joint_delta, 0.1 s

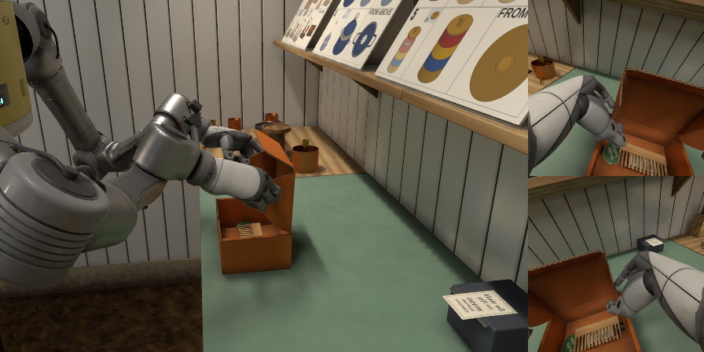R joints 49 49 -83 123 -4 -68 149, 596 -55 954, 33 63 -70, 89 -46 0, 19, tips 15 27 134, 15 79 134, 7 46 79, -11 44 71. L joints 10 22 -33 124 -5 -71 94, 591 123 944, 39 -60 -70, -84 -54 0, 20, tips 16 -27 122, 17 -78 123, 7 -47 80, -11 -43 71. Torso joints 781. Base. Camera 532 -886 1304, 8 94 -35, 100 -9 -1

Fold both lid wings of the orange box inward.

R484553503513485548501504t499494500i501501500m500500500r500500500 L480540529521541520489504t499505501i499497501m499500499r500500500 T499 B500500500
